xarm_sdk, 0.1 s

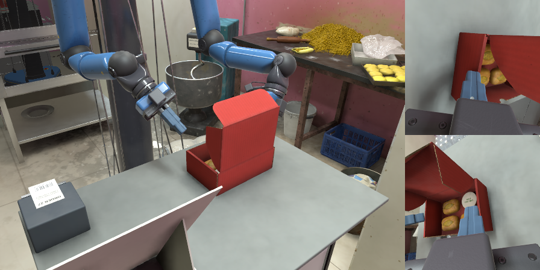R 492 -118 193, 70 33 -64, 6 -91 -40, 0. L 537 135 113, 22 -57 -79, 1 -81 58, 0. Base. Camera 1125 -507 604, -70 51 -50, 59 81 0
right.set_servo_cartesian([491.6, -118.2, 192.7, -147.9, -41.0, -18.6])
right.set_gripper_position(0)
left.set_servo_cartesian([536.6, 135.2, 112.8, 143.6, -10.0, 8.0])
left.set_gripper_position(0)
base.move(0.0, 0.0, 0.0)

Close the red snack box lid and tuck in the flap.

right.set_servo_cartesian([502.8, -123.8, 195.3, -145.1, -28.7, -25.5])
right.set_gripper_position(226)
left.set_servo_cartesian([537.9, 135.2, 103.8, 144.5, -10.1, 8.1])
left.set_gripper_position(4)
base.move(-0.1, 0.0, 0.0)
